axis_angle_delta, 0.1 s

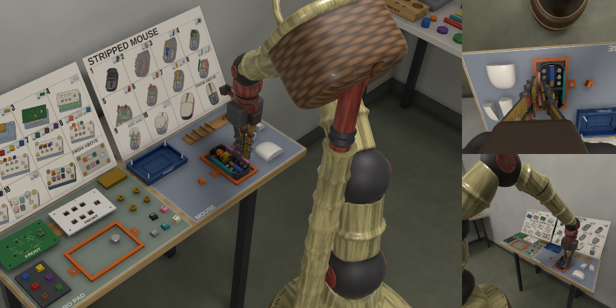R 582 -115 40, 0 0 -100, -16 99 0, 7. Base. Camera -541 790 1327, 59 -46 -67, -57 -82 6

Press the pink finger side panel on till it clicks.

position: 0.0 0.1 0.1; rotation: -0.44 -0.90 0.00 0.4; gripper: 0.0
base: 0.0 0.0 0.0
